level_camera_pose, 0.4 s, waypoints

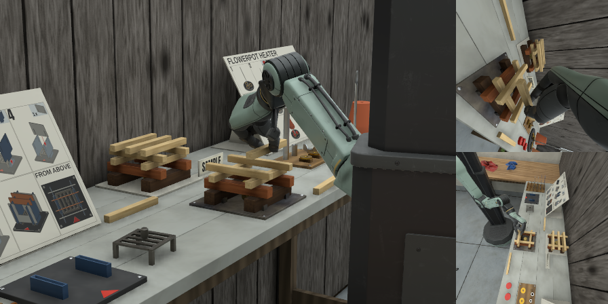R 81 354 1554, 38 71 60, -85 0 53, 3, tips 20 40 148, 22 70 150, 8 54 76, -14 52 67. Base. Camera 488, 0 23 97, 100 0 0
R520588639538571560415500553003t500500500i500500500m500500500r500500500 B500500500

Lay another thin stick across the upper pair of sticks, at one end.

R520591638538571560416500554000t502508498i501491497
